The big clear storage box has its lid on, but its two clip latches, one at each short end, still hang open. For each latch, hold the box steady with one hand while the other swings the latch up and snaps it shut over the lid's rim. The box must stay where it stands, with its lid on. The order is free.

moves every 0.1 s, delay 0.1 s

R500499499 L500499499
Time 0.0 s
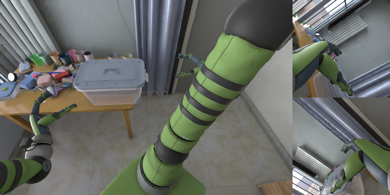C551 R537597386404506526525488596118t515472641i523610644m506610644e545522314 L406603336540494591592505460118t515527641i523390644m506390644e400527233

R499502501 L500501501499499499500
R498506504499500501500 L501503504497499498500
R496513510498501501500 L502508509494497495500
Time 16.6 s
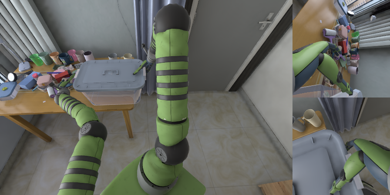C551 R482653434435572477542560568118t515471640i523610644m506610644e513537354 L359654426511503599583444493118t515526641i523390644m506390644e443618305

R505493498t497515505 L491493496
R511488499 L487489494
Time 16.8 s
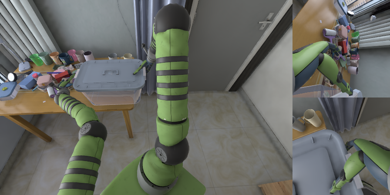C551 R483652434435572477542560568118t515472641i523610644m506610644e514537353 L358654425511503599583444493118t515529640i523390644m506390644e442617305

R523482500t498514504 L486482489t501499500e496492501
R534479499i500499500 L487475486t501498501
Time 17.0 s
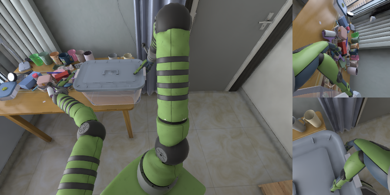C551 R485650434435573477542559569114t514479643i524606645m506610644e516535352 L356652424511503599583444493118t515530640i523390644m506390644e442616305

R537473492t500503501i499504499 L489468481
R532468483t501490497 L492464479
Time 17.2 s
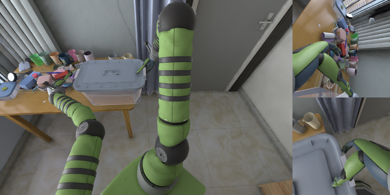C551 R491647434436573478542558569107t513486645i524606645m506610644e519534349 L354648422511503599583444493118t515528641i523390644m506390644e442613305

R522465474t502487496 L494466478
R515466471t502489496i500502500 L495469481
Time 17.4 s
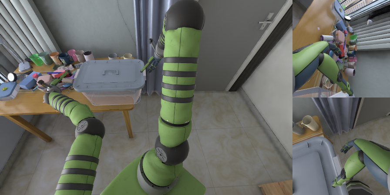C551 R496641431436573478542558569114t514481644i523609644m506610644e524530343 L352641418511503599583444493118t515527641i523390644m506390644e444608304

R509472474t501494498 L497477485e506486498
R506479480 L497483489e503493499
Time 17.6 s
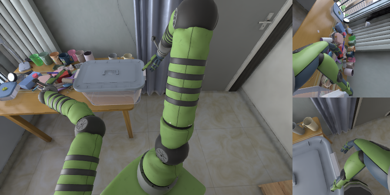C551 R499635426436573478542558570118t515474641i523610644m506610644e529527337 L351636415511503599583444493118t515528641i523390644m506390644e445604304

R503488489 L499490494e503498499
R501494494 Le500499500
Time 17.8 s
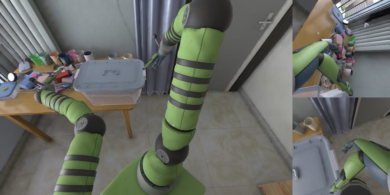C551 R500632423436573478542558570118t515472641i523611644m506610644e532526334 L351633414511503599583444493118t515528641i523390644m506390644e446604304

hold
hold
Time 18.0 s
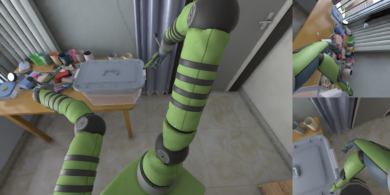C551 R500631422436573478542558570118t515472641i523611644m506610644e532526334 L351633413511503599583444493118t515528641i523390644m506390644e446603304

L500500498
hold
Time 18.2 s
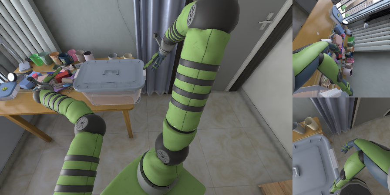C551 R500631422436573478542558570118t515472641i523611644m506610644e532526334 L351633413511503599583444493118t515528641i523390644m506390644e446604304

hold
hold
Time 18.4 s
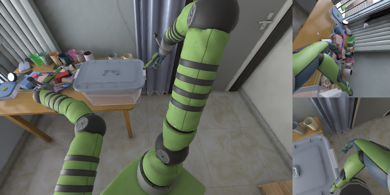C551 R500631422436573478542558570118t515472641i523611644m506610644e532526334 L351633413511503599583444493118t515528641i523390644m506390644e446604304

hold
hold
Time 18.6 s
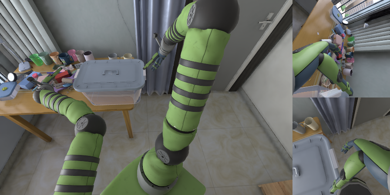C551 R500631422436573478542558570118t515472641i523611644m506610644e532526334 L351633413511503599583444493118t515528641i523390644m506390644e446604304

hold
hold
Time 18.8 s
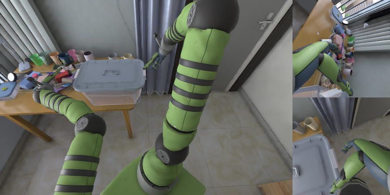C551 R500631422436573478542558570118t515472641i523611644m506610644e532526334 L351633413511503599583444493118t515528641i523390644m506390644e446604304

done
